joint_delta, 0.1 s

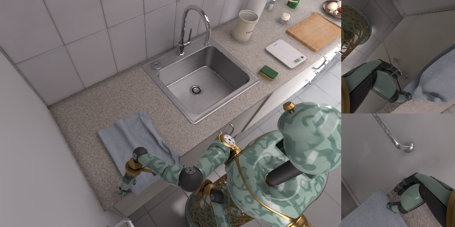R joints 118 -13 -60 102 -77 67 76, 432 -309 951, -5 -1 -100, 98 21 -5, 29, tips 13 18 105, 17 59 105, 3 60 105. L joints 59 -8 77 106 28 45 43, 189 -244 895, 2 -100 0, 7 0 100, 46, tips 13 -10 105, 18 -69 105, 3 -68 105. Torso joints 684. Camera 453 -81 1867, -35 -39 -85, -80 60 5

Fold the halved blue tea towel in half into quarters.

R505498545529524453480501t500500500i500500500m500500500 L527444513418556472476501t500500500i500500500m500500500
